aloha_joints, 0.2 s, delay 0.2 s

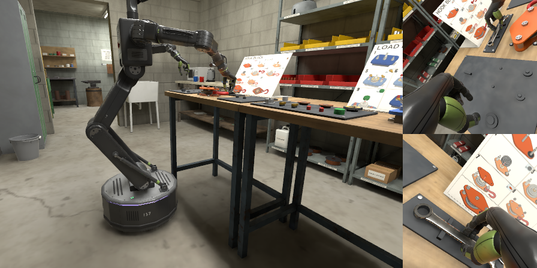R joints 81 32 -98 81 54 -51 55, 613 -125 891, -1 0 -100, 98 18 -1, 15, tips 15 31 124, 24 61 126, 6 61 126, -9 40 59, -21 39 53. L joints 78 76 -79 129 70 -58 31, 419 240 998, 0 -1 -100, -89 45 0, 15, tips 15 -26 125, 15 -67 125, 7 -44 74, -10 -41 66, -21 -39 60. Torso joints 445. Base. Camera -160 -1472 996, 38 89 -26, 92 -39 1
[1.367, 1.322, -1.381, 2.247, 1.214, -1.017, 0.542, 0.15, 0.015, -0.026, 0.125, 0.015, -0.067, 0.125, 0.007, -0.044, 0.074, -0.010, -0.041, 0.066, -0.021, -0.039, 0.060, 1.418, 0.550, -1.710, 1.421, 0.945, -0.893, 0.955, 0.16, 0.015, 0.031, 0.124, 0.024, 0.061, 0.126, 0.006, 0.061, 0.126, -0.009, 0.040, 0.059, -0.021, 0.039, 0.053, 0.445, 0.000, 0.000, 0.000]

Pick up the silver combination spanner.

[1.367, 1.323, -1.381, 2.249, 1.214, -1.017, 0.542, 0.15, 0.016, -0.026, 0.125, 0.015, -0.068, 0.125, 0.007, -0.044, 0.074, -0.010, -0.041, 0.066, -0.021, -0.039, 0.060, 1.497, 0.592, -1.667, 1.513, 1.038, -0.964, 0.870, 0.01, 0.016, 0.045, 0.120, 0.022, 0.054, 0.124, 0.005, 0.054, 0.123, -0.010, 0.042, 0.056, -0.021, 0.040, 0.052, 0.445, 0.000, 0.000, 0.000]
